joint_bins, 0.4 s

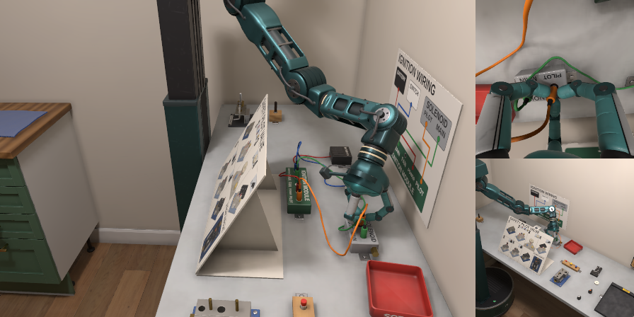R joints 50 48 47 -40 -85 -100, 382 -478 897, 1 -3 -100, 64 77 -2, 15, tips 0 -17 136, 12 7 135, -14 8 136. Torso joints 709. Base. Camera 161 -1221 1490, -8 86 -50, 100 8 -3

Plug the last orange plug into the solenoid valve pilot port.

128 128 129 128 127 127 34 128 127 128 128 128 128 128 128 128 128 128 128 128
